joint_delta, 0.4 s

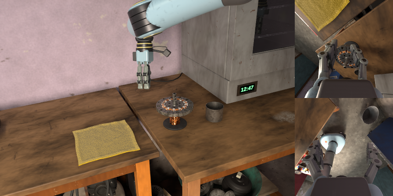R joints 29 0 86 0 -115 0, 516 -241 1099, 0 0 -100, 0 -100 0, 104. L joints -7 68 66 72 -91 72, 242 683 1065, -27 -9 -96, 96 7 -28, 35. Torso joints 703. Camera -685 224 1528, 80 39 -45, 41 -91 -6

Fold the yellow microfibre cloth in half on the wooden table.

L547482306496562616500
